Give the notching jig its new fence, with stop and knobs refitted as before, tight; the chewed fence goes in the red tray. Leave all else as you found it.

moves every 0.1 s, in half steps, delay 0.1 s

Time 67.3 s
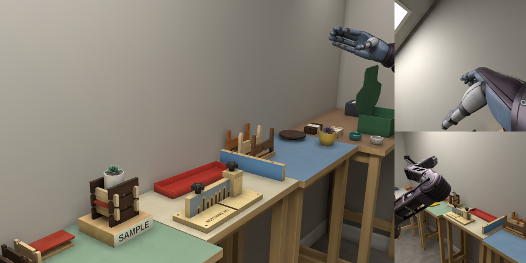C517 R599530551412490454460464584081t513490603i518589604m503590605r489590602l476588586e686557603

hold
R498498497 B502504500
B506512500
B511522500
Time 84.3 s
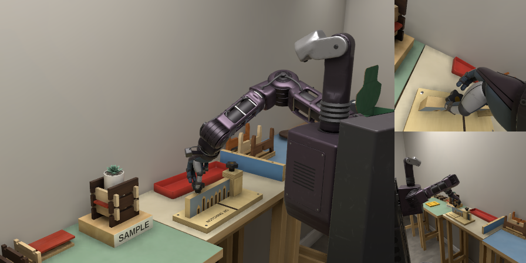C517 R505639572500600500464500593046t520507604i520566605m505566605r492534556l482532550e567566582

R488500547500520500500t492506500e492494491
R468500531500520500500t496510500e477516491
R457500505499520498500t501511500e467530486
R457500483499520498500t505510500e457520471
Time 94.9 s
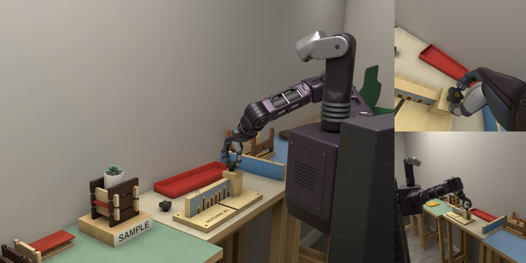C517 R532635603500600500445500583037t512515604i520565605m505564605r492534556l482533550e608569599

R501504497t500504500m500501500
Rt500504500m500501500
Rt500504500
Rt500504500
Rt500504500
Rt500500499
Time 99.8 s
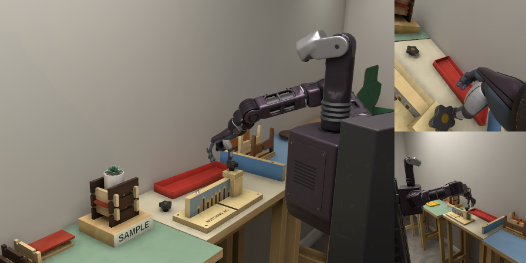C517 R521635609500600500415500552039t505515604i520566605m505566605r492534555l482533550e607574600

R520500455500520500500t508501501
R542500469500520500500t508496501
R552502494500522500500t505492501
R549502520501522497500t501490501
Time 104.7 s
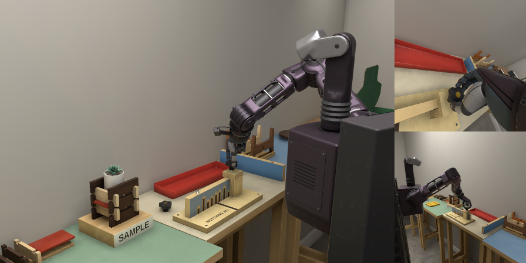C517 R532634604500600500487500599026t512520604i521561606m505556604r492535548l482535543e593556590

R500498493498406501500m500493498
R501498494498398501500r500501499e598548535
R501498494500396500500i497484496
R501500494500396500500e577544521
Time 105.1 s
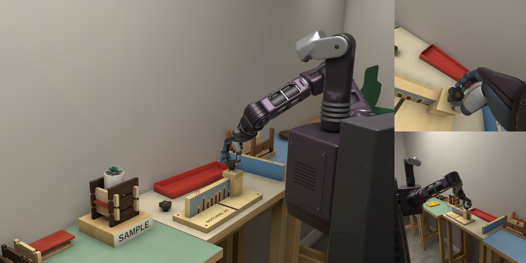C517 R532634604500600500429500571026t512520604i521561606m505556604r491536547l482535543e610563596

R502500496500400500500e556540515
R502500496500408500500e542544515
R503500498500412500500e532566519
R502500499500410500500e520588523
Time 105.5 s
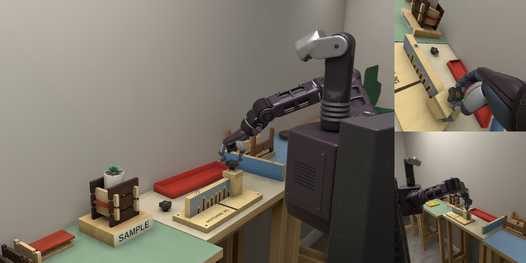C517 R531634604501600500401501514026t512520604i521561606m505556605r492536547l482535543e619572599

R503500501500406500500
R503500501498402501500
R503498498498408501500
R504490499498442501500
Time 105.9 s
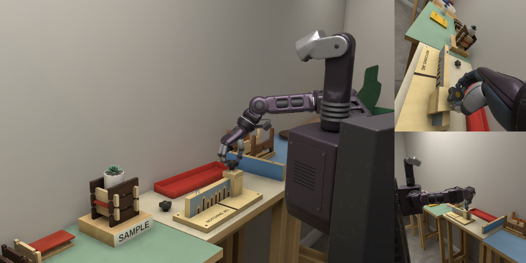C517 R531634604500600500408500460026t513520604i521561606m505555605r492536547l482535543e617584602

R504480499
R504472499
R501470497t503516496i498486496m500496498
R496478498t503511498i498488497m500498499
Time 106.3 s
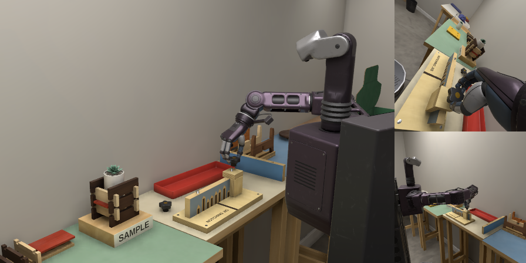C517 R532629604500600500417500445026t513518604i520560605m505554604r492536547l482535543e614586603

R496488498
Rt502512498
hold
R501498497
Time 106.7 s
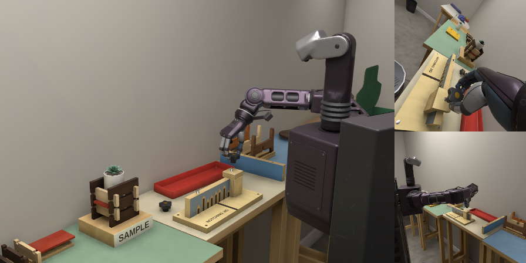C517 R532628604500600500417500445027t514518604i520560605m505554604r492536547l482535543e613585603

hold
hold
R501500509500502500500
R503500527500504500500t500513498m500499500
R508520552500508500500
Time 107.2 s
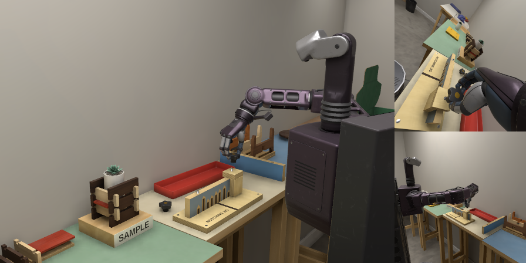C517 R532628607500600499416500446027t513518605i520560605m505554604r492536547l482535543e613585603

R512544576502512499500e492522503
R515564591502516499500e489532502
R514568596503516501500t502514497m500498499e478536503
R513572595501516502500t502516496i498487497m500497499
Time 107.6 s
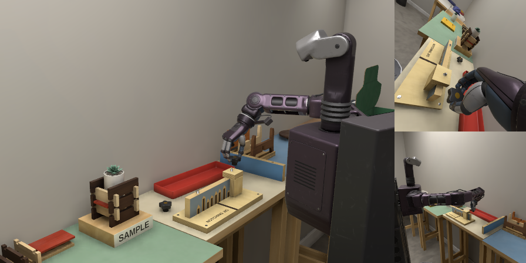C517 R535639624500600499411500454027t512518605i520560605m505554604r492536547l482535543e611591603

R513572592501514502500t502518495i498486496m500496498
R511578570502512499500
R505580540502508499500
R501566516m500496499
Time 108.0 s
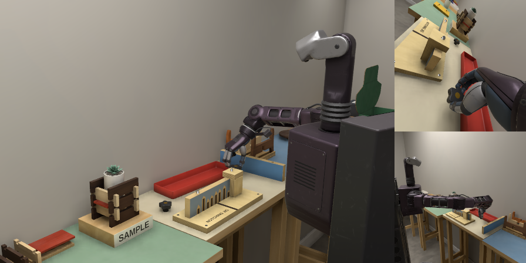C517 R537652637500600499408500461026t512518604i520560605m505554604r492536547l482535543e604599603

R501544504t502516496i498487497m500497499
R500520500t501507499i499494499m500498500
Rt500499500i500501500m500501500
R499500496t500497500i500502500m500503500
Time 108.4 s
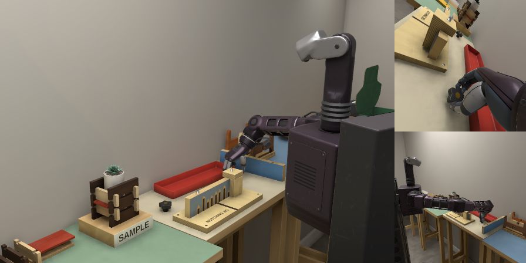C517 R538660639500600500408500462028t512517605i520561606m505554604r492536547l482535543e601605602

Rt500496500i500504500m500505500
Rt500494500i500506500m500510500r500499502l500499502
Rt501496500m500510501r500499503l500499503
Rt501499500i500502500m500506501r500497504
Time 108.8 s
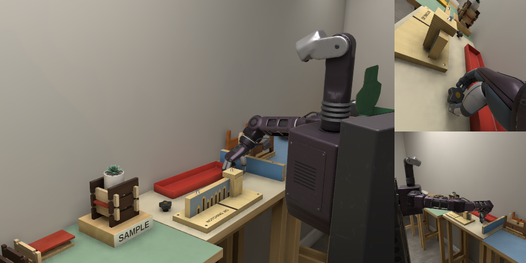C517 R538660639500600500408500462041t512512605i520567606m505564605r492535549l482534545e601605602

Ri500499500r500499505l500499504
Rt500501500
Rr500501503l501499503
Rr500500502
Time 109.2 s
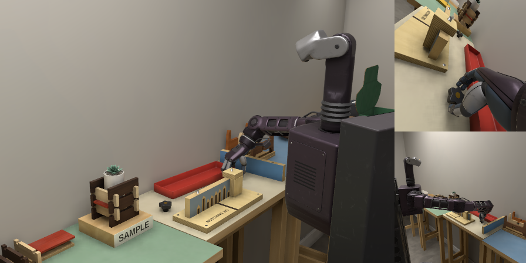C517 R538660639500600500408500462040t513513605i520566606m505566605r492534555l482532549e601605602

hold
Rl500500501
R501492497
R499470496
R499446491504498502500t500492500i500508500m500508500e527466504
R499426474513492508500t500487500i500513500m500513500e558456507
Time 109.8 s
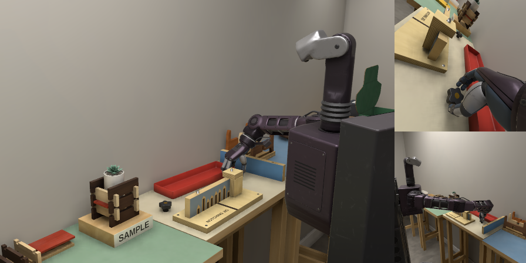C517 R537657639500600500408500462041t513513605i520566606m505566605r492534555l482532550e603602602

R502424456520486515500e581452506
R501436444526482521500e586464503
R500454440527480523500
R499464438529480522500
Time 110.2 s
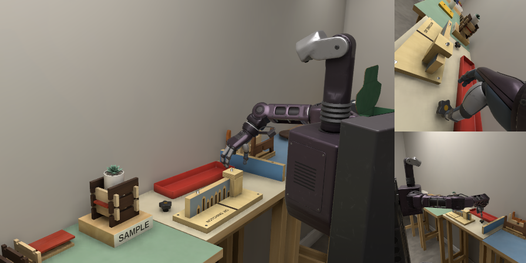C517 R537644631489598514412497453066t513500605i520578606m505578605r492534555l482532550e619594603

R499468438529480522500
R499470438527480523500
R499472438527480523500
R500472440526480521500
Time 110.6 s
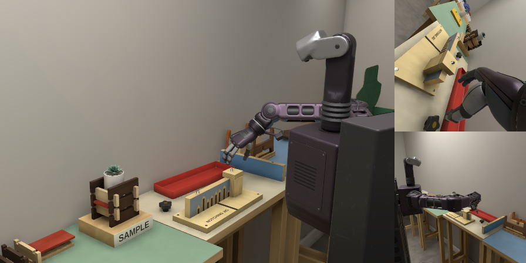C517 R537637620471591530420494441066t513500604i520579606m505579605r492534555l482532550e630593601

R500470440528480520500
R499470441529480522500
R499476441529480522500
R499488445526480521500e529502490
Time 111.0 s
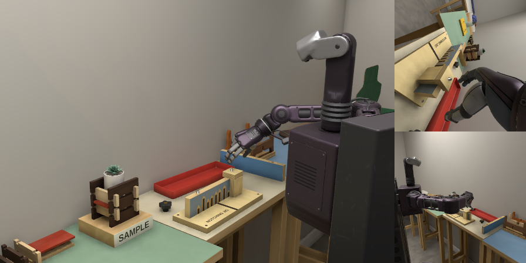C517 R536631609454578542429496430066t513500604i520579606m505579605r492534555l482532550e637593599

R500502450525482519500e523506492
R499520462517488515500e513510494
R499534474510492508500
R499528488
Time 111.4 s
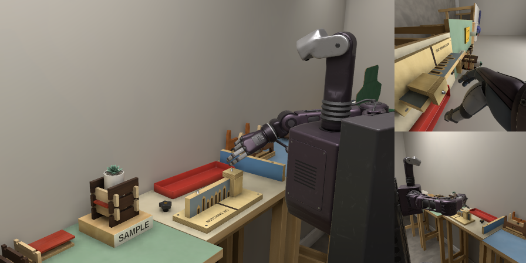C517 R536632601441565547437499422066t513500604i520579606m505579605r492534555l482532550e640595598

R499516496
hold
hold
hold
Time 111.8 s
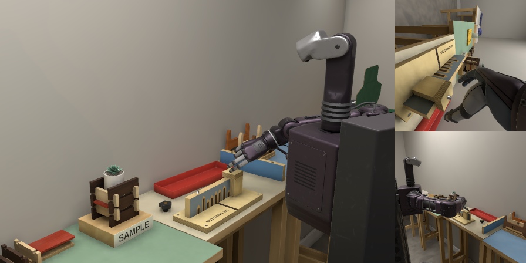C517 R536635600440565547438500421066t513500604i520579606m505579605r492534555l482532550e641596598

R498512497
R498526497
R499538496
R501538497t500505500i500496500m500495500
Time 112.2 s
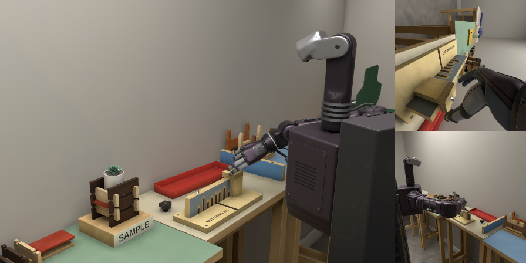C517 R536640600440565547438500421066t513500604i520579606m505579605r492534555l482532550e640597598

R501532497
R499522498t500505500m500495500
Rt500505500i500496500m500495500
Rt500505500m500495500
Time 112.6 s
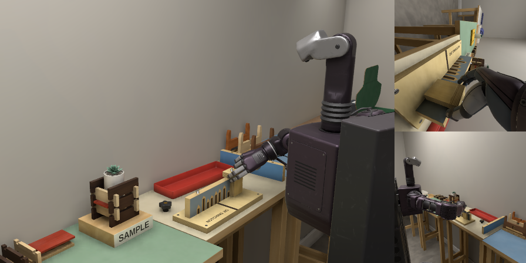C517 R536645600440565547438500421055t513505605i520574606m505573605r492534555l482532550e640600598

Rt500505500i500496500m500495500
R501500497t500504500i500496500m500495500
Rt499500500i500496500m500498500
Rt500499500i500496500m501500500
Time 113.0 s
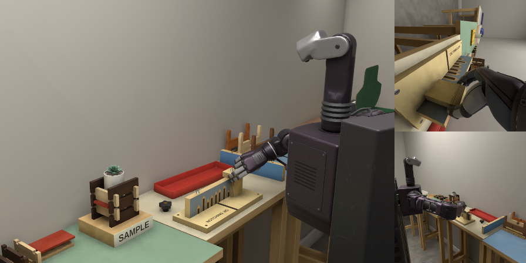C517 R536645600440565547438500421048t512508605i520569606m505569606r492534555l482532550e640600598

Ri500496500
Rt500504500i500499500m500498500
Rt501512499i499497499m500494498r500500499l500501499
Rt501519498i499493499m499491498r500500497l501500498
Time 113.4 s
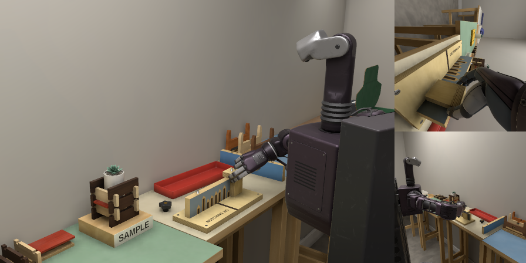C517 R536645600440565547438500421047t512509604i520568606m505568605r492534555l482533550e640600598

Rt501519498i499491499m500491498
Rt501520497i499490499m500490498l501500498
Rt501519497r500500498l501500498
R498492497r500500498
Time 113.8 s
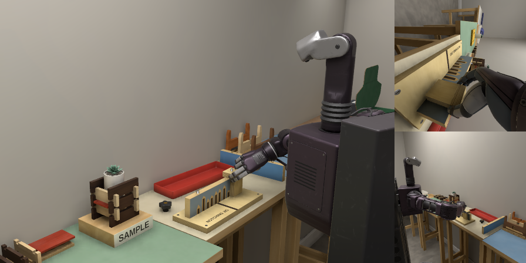C517 R536645600440565547438500422045t512510605i520567605m506568605r492534552l483533547e640600598

R498482497r500500498l500500498
R498468497
R499458498r500500498l500500498
R502454496
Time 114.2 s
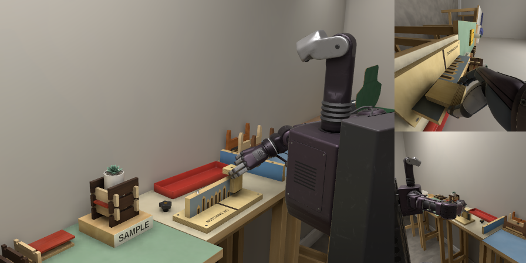C517 R536639600440565547438500422045t513510605i520567605m506568605r492533550l482533545e640598598

R506460494
R506472491r500501499l500501499
R504484492
R501492494
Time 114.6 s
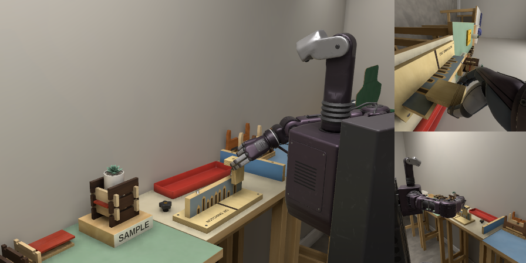C517 R537633599440565547438500421045t513510605i520567605m506568605r492534548l482533544e642595597

R501496497
Ri500490499r499501499l500501499
R499500498501500502500
hold
hold
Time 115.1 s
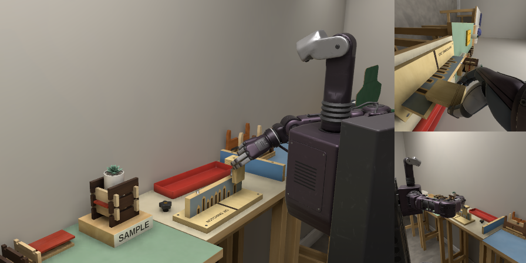C517 R537633599440564547438500421045t512510605i521567605m506568605r491535548l482535543e642595597

R503480501496504498500
R506462506491508497500
R512462514484516494500
R514480522476524489500e509480496
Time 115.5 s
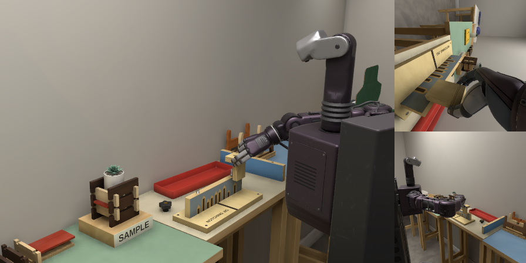C517 R538630599441566547436498423045t512510605i521567605m506568605r491535547l482535543e643594597

R518500527472528490500e507484496
R519512528471528488500e509492496
R521518527471528488500
R521518527472528490500
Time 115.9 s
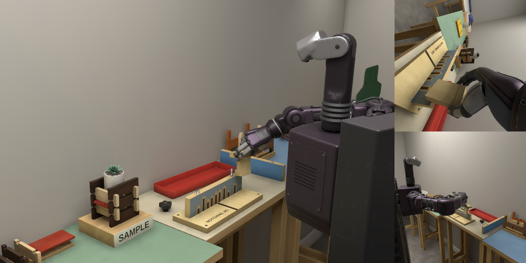C517 R543630605456579542422489438045t512510605i521567605m506568605r491535547l482535543e644591596

R521520527472528490500
R519520528472526490500
R519520528471528488500
R519520528471528488500
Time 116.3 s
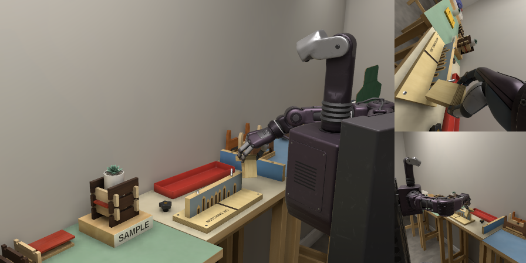C517 R547633610467588534412485454045t512510605i521567605m506568605r491535547l482535543e645592595

R519520528473528489500
R519520528473528489500
R521520527472528490500
R521520527471528488500
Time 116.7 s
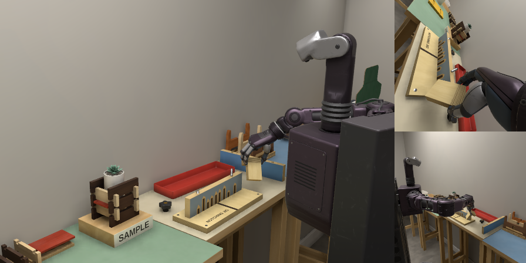C517 R552639616481596519404485478045t512510605i521567605m506568605r491535547l482535543e645593596

R520522530471526488500
R520522530472528490500
R520522530472528490500
R522522529473528489500e491500504
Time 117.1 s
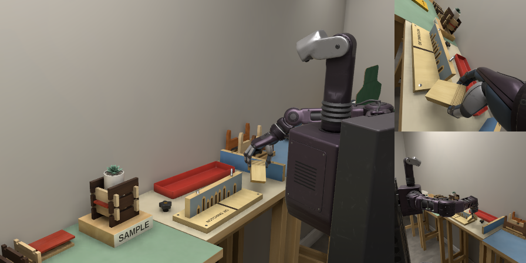C517 R556643622489599501401489500045t512510605i521567605m506568605r491535547l482535543e643594596

R520522530472528490500
R521524527473526489500
R517538522477522491500
R513548516484516494500
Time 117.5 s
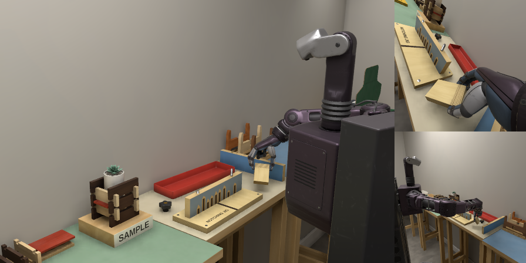C517 R561648627495598483402499519045t512510605i521567605m506568605r491535547l482535543e641595597

R506544508
R501530502t501514498i499493499m499492499r500501499
R499514498500500500500t500505500i500498500m500497500r500501500
Rt500499500i500501500m500501500r500499500
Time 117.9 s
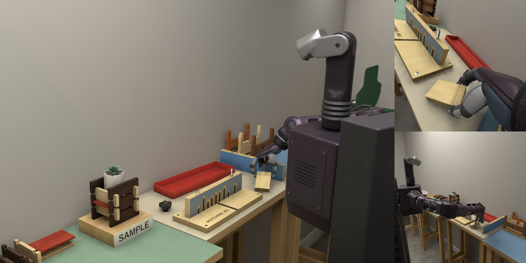C517 R562656629496597478403501524045t512510604i520567605m506568605r491536547l482535543e639598598

Rt500497500i500503500m500503500r500499500
Rt500495500i500505500m500505500
Rt500493500i500508500m500508500r500500503l500500502
Rt500495500m500506500r500499503l500499503
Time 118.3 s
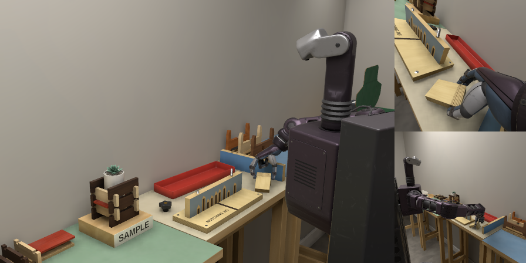C517 R562657629496597477403501524051t512506605i520570605m506571605r491535547l482535543e639598598

Rr500499506l500499505
Ri499501500
hold
Rt500501500r500500502l500500501
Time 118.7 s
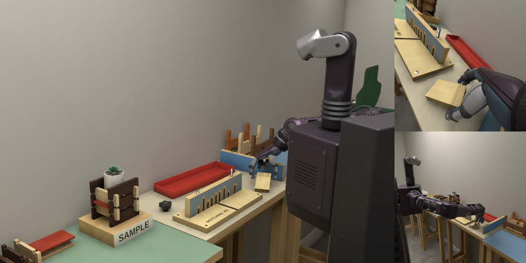C517 R562657629496597478403501524062t512502605i520577605m506576605r492534553l482534548e639598598

Rl500500501
Rr500500502
Rr500500501l501500501
R501488497
R501468497
R499450498l500499501
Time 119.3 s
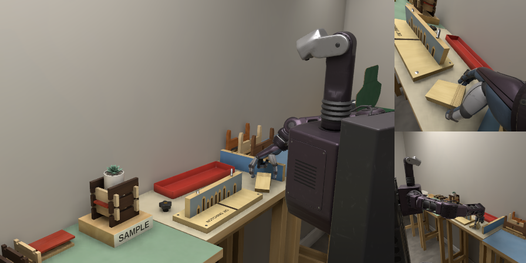C517 R562654629496597478403501524062t512502605i520577605m506577605r492534555l482533549e640598598

R498444497
R498458497
R499478498
hold
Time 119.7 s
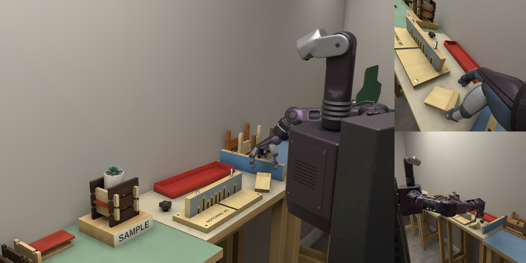C517 R562646629496597478403501524062t512502605i520577605m506577605r492533555l482533550e641595598

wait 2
Rt500499500
Rt500497500i500503500m499502500r500499504
Rt500492500i499508500m499506500r499501521l501498511
Rt501489499i498510499m498510500r498522542l500508532
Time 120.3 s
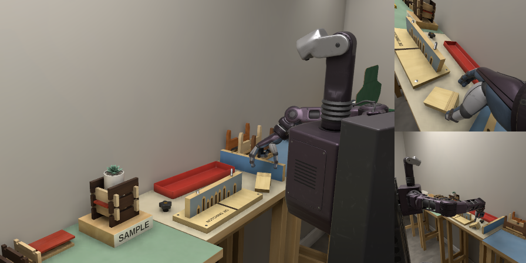C517 R562646629496597478403501524068t512499605i519581606m505579605r491532562l482531553e641595598

Rt501491499m498511500r498552541l495535539
Ri499505499r499551524l493553524
Rr500531505l495546504
Rr500514498l499521496
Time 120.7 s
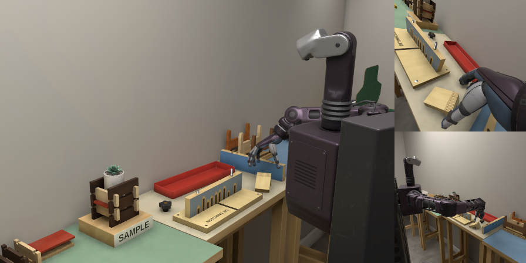C517 R562646629496597478403501524081t513490603i518589604m503589606r490583603l476579590e641595598

Rr500507499l500508496
R491494489500502500500t500511501i500488501m500488500r500491499l500492503
R475488473498504501500t500516501r500489500l500493503
R454480453495508503500i500487500m500489499r500490499l500495503
